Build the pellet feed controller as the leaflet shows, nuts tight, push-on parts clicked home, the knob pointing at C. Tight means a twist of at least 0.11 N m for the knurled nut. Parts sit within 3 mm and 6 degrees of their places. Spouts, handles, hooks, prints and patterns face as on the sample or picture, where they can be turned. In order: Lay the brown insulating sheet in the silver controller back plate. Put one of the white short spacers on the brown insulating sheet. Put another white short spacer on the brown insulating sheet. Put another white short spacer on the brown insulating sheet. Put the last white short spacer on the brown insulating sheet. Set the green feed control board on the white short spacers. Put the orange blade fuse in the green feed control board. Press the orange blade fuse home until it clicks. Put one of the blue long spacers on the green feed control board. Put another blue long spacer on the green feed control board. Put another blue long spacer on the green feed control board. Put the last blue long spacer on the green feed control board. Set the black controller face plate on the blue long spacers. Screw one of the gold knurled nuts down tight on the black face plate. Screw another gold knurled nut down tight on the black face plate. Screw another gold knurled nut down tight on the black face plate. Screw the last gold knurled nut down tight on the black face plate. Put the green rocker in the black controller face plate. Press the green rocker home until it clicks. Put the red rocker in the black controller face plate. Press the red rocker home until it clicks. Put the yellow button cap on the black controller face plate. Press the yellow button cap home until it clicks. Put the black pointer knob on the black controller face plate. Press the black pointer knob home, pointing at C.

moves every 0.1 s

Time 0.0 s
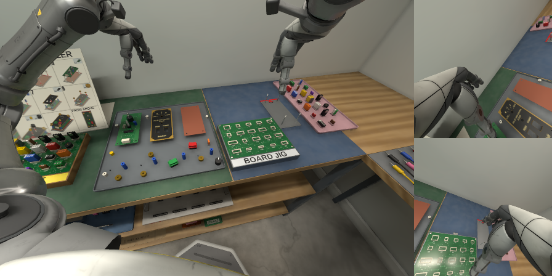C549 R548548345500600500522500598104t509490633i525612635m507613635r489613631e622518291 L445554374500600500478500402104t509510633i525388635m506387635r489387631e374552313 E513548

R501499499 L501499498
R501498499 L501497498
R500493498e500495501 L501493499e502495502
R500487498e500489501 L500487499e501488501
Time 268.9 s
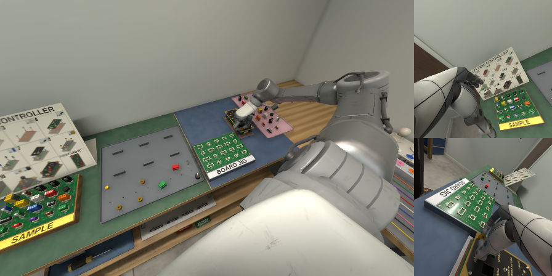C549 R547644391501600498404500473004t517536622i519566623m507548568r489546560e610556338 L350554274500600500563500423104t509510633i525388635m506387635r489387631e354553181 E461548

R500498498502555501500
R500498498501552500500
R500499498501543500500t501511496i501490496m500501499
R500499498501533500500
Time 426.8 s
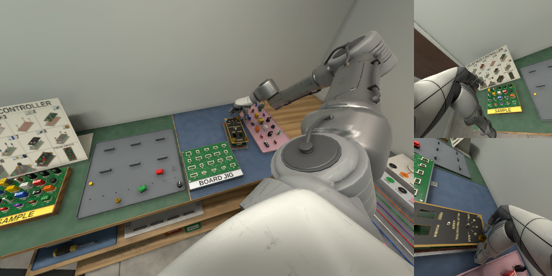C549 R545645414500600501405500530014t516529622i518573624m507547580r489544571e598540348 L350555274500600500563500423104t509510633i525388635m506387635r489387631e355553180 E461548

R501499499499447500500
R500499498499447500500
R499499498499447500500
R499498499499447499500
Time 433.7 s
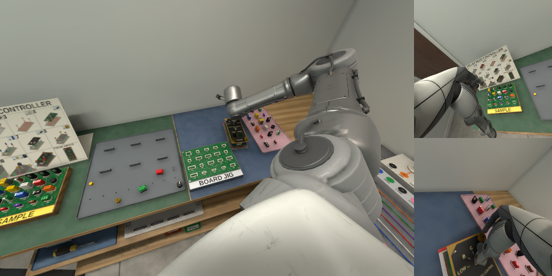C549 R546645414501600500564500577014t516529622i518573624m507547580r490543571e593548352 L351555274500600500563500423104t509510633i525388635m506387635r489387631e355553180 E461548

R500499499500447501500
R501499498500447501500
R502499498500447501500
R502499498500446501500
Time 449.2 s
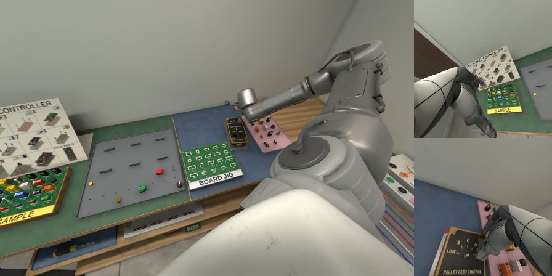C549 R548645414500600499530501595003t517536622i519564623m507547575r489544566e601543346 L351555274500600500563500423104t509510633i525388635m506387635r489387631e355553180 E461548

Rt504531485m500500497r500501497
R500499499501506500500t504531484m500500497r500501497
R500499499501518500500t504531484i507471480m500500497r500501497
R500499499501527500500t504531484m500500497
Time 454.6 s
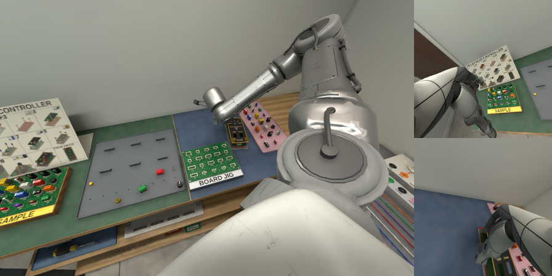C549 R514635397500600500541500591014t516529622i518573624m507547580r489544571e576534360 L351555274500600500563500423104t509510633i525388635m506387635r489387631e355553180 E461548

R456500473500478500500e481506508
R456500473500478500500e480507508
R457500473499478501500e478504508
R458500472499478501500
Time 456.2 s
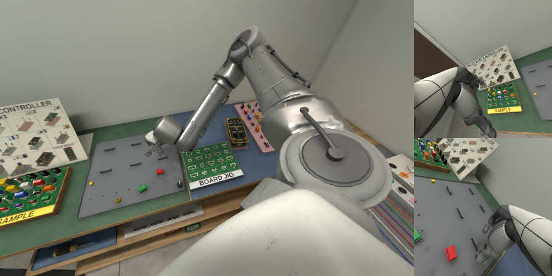C549 R444637345500600500422500562014t516529622i518573624m507547580r489544571e531541367 L351555274500600500563500423104t509510633i525388635m506387635r489387631e355553180 E461548

R468500463500478500500e467501496
R468500462499478501500e466501494
R469499461499478501500e467501493
R470499460500478501500e465500491
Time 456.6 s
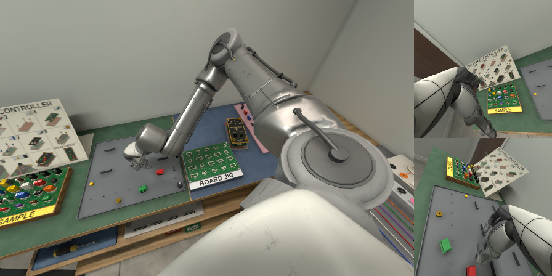C549 R430638329500600500406501533014t516529622i518573624m507547580r489544571e517542364 L351556274500600500563500423104t509510633i525388635m506387635r489387631e355553180 E461548

R471500460500478501500e464499489
R472499458499478501500
R473501459499479500500
R476507463500481500500
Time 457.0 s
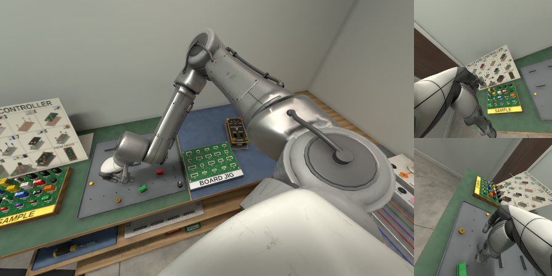C549 R417638311501600500400501501014t516529622i518573624m507547580r489544571e501541359 L351556274500600500563500423104t509510633i525388635m506387635r489387631e355553180 E461548

R481513469499484501500
R489518481499490501500e482516491
R496519492500496501500
R500512498500499501500
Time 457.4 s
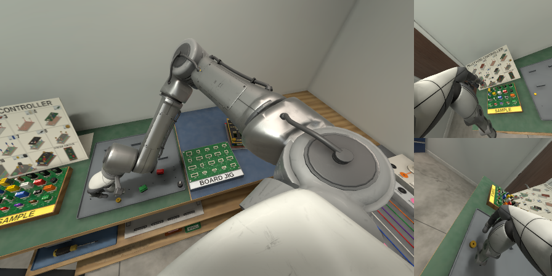C549 R411645302500600500401500484014t516529622i518573624m507547580r489544571e492546355 L351555274500600500563500423104t509510633i525388635m506387635r489387631e356553181 E461548

R502504499
hold
hold
R501499500
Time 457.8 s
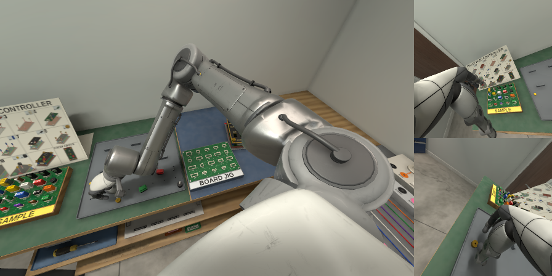C549 R411646301500600500401500484014t516529622i518573624m507547580r489544571e492548355 L351555274500600500563500423104t509510633i525388635m506387635r489387631e355553180 E461548

hold
R502499501
R503499502
hold
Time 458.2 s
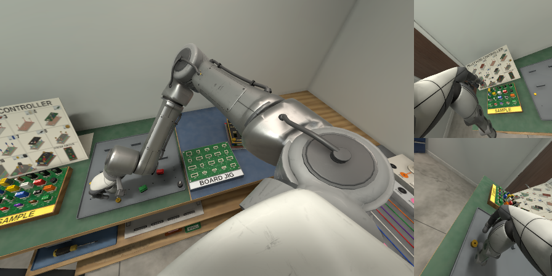C549 R411646302500600500401500484014t516529622i518573624m507547580r489544571e493548355 L351555274500600500563500423104t509510633i525388635m506387635r489387631e355553180 E461548

hold
hold
R500510500
R500519500
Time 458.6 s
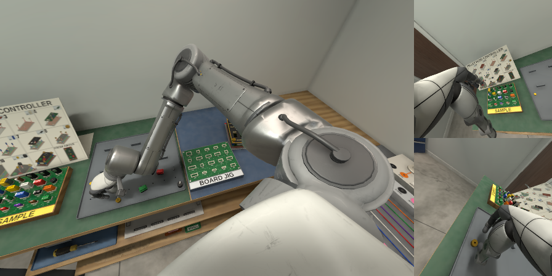C549 R411648302500600500401500484014t516529622i518573624m507547580r489544571e493549355 L351555274500600500563500423104t509510633i525388635m506387635r489387631e355553181 E461548

R501521500
R501517500500499500500
R501513500
R501509499500500500500
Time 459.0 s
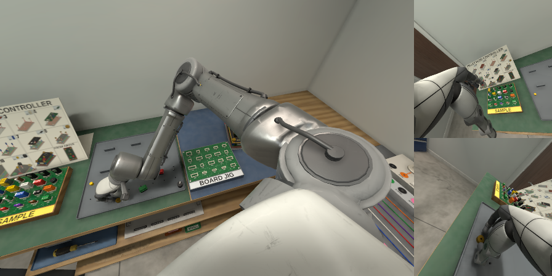C549 R411656302500600500401500483014t516529622i518573624m507547580r489544571e493557354 L351555274500600500563500423104t509510633i525388635m506387635r489387631e355553180 E461548

R502504500
R502501500
hold
hold
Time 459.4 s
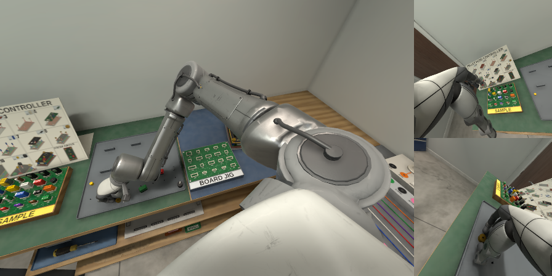C549 R411657302500600500401500484014t516529622i518573624m507547580r489544571e493559354 L351555274500600500563500423104t509510633i525388635m506387635r489387631e355553180 E461548

Rt500501500i500498500
Rt501505500i501495500
hold
Rt501505500i501495500
Rt501505500i501495500
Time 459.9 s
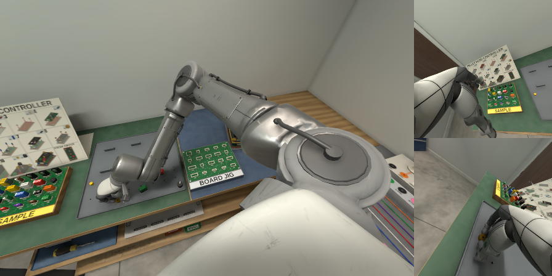C549 R411657302500600500401500484007t517534622i519567624m507547580r489544571e493558354 L351555274500600500563500423104t509510633i525388635m506387635r489387631e355553180 E461548

Ri500495500
Rt500501500i500498499
Rt500504498i500496497m500500499r500500499
Rt500507497i501493496m500500496r500500497
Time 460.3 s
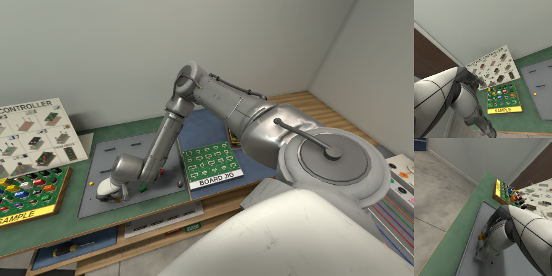C549 R411657302500600500401500484005t517535622i518566623m507547579r489544571e493558354 L351555274500600500563500423104t509510633i525388635m506387635r489387631e355553181 E461548

Rt500508498
Rt500507498i501493497m500500496r500500497
Rt500507498m500500497r500500497
Rt500507498m500500497r500500497
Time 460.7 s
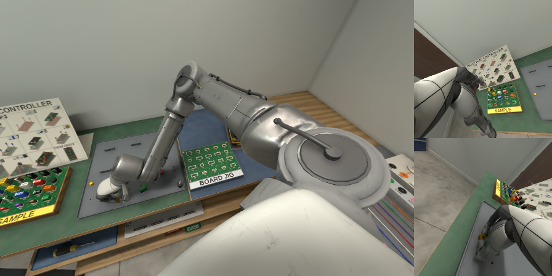C549 R411657302500600500401500484004t517536622i518566623m507547574r489544567e493558354 L351555274500600500563500423104t509510633i525388635m506387635r489387631e355553180 E461548

Rt500507498m500500497r500500497
hold
R501498500t500507498m500500497r500501497
R501494500
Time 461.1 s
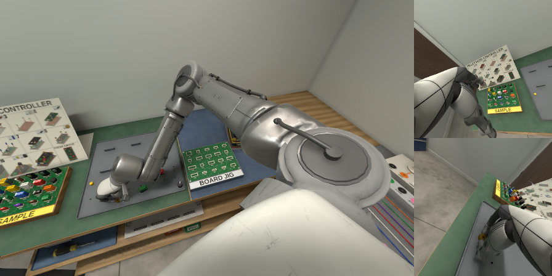C549 R411657302500600500401500484004t517536622i518566623m507547571r489544563e493558354 L351555274500600500563500423104t509510633i525388635m506387635r489387631e355553180 E461548

R502488500t500507498m500500497r500501497
R502481499
R502475500t500507498m500501498r500501498e496475500
R506466504500498500500t500507498r500502499e502463503
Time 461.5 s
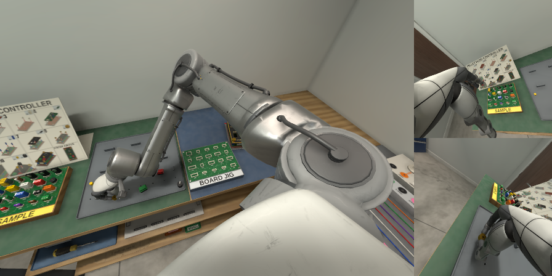C549 R411648302500600500401500483005t517536622i518566623m507548568r489545561e493551355 L351555274500600500563500423104t509510633i525388635m506387635r489387631e355553180 E461548

R512461511500495500500t500507498m500502499e512456507
R524470521500490500500t500507498e524462511
R535484530500486500500t500507498
R540494535500484499500t500507498
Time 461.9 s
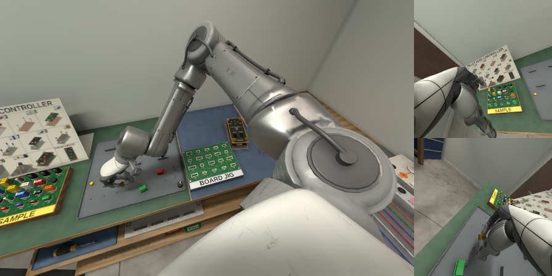C549 R422638312500600500405500468005t517536622i518566623m507549567r489547560e503537360 L351556274500600500563500423104t509510633i525388635m506387635r489387631e355553181 E461548

R541499536499483499500t500507498
R540500536499482499500t500507498
R541500536500483499500t500507498
R541500536500483500500t500507498
